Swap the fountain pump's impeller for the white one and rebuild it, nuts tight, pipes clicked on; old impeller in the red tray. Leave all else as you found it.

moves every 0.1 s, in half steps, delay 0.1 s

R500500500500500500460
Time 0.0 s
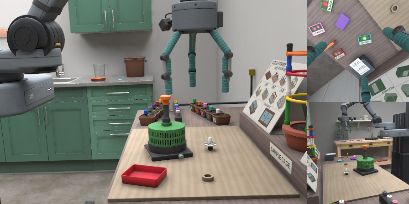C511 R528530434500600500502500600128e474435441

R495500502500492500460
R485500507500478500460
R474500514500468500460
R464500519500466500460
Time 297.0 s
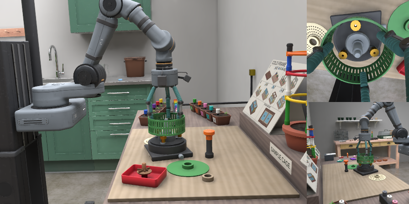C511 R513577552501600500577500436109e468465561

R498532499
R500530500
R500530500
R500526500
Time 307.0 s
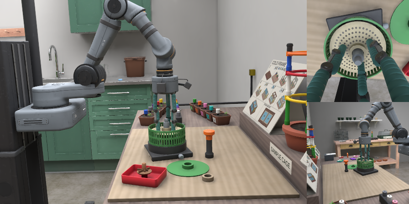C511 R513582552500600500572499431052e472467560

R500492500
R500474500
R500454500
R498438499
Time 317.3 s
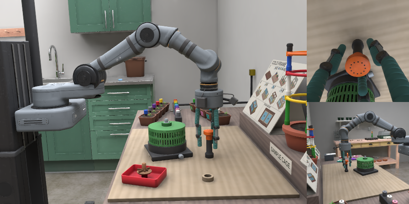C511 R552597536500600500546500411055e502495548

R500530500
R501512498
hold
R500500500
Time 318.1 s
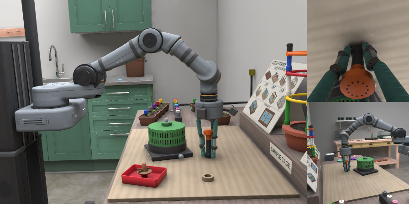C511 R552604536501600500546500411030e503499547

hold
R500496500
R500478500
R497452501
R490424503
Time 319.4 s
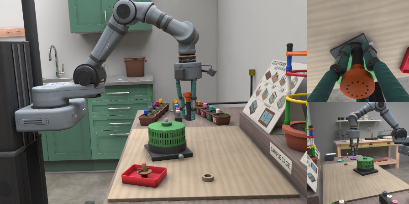C511 R533568544502600500546499411030e478471556

R413486535
R437506526
R462520516
R485518507
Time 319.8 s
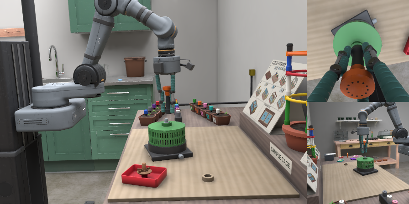C511 R515564551502600500546499411030e463463562

hold
hold
hold
hold
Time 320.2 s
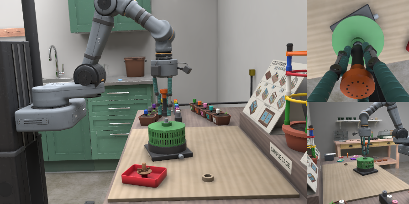C511 R513567552500600500546500411030e463463562

hold
R501502498
R501506498
R500510500
R500510500
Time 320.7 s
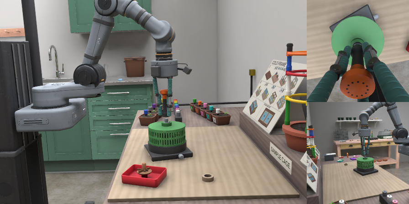C511 R513567552501600500546500411030e463463562

R500510500
R500510500
R500512500
R499512502
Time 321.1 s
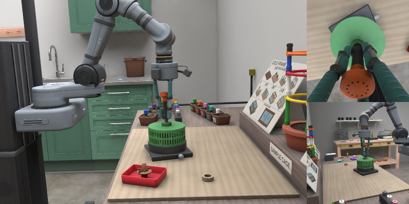C511 R513570552501600500546500411030e465464562

R500510500
R500510500
R500510500
R500508500
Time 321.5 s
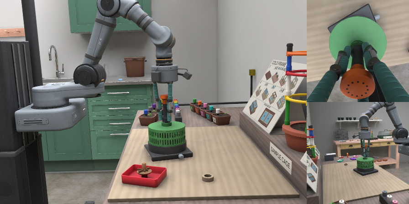C511 R513572552501600500546500411030e466464562

R500500500
hold
hold
hold
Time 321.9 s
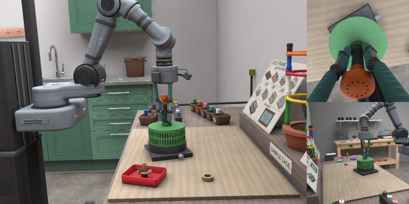C511 R513572552501600500546500411030e466464562

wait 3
R500508500
R500516500
R500524500
R500530500499500502500
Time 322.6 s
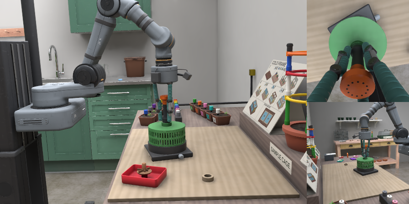C511 R513573552501600500546499411030e466464562

R500532500
hold
hold
R501514498
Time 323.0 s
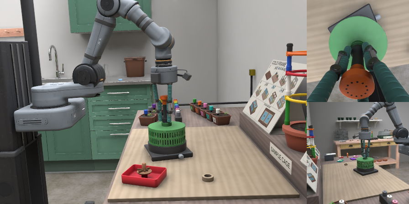C511 R513573552501600501546500411029e467465561

R501500498
R501496498
hold
hold
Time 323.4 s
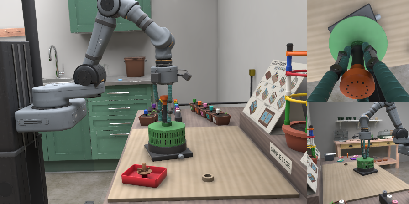C511 R513573552501600501546500411029e466465562

R500500500500500500500
hold
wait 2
R500500500500500500524
hold
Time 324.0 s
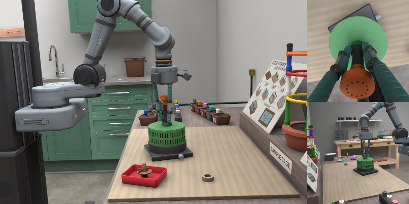C511 R513573552501600501546500411029e466464561

hold
hold
hold
hold
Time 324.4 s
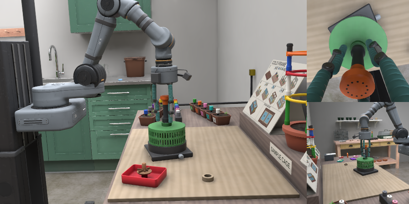C511 R513573552501600501546500411053e466464561

hold
R500490500
R501476498497500501500
R501462498
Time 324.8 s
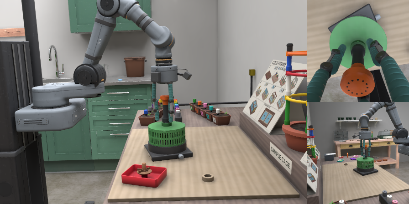C511 R513571552501600501546500411054e465464562

R500454500
R500450500
R500448500
R500448500
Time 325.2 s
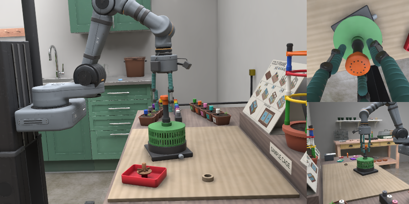C511 R513561552501600500546499411054e461463562

R499448502
R499446502
R498446499499500502540
R494446500499500502540
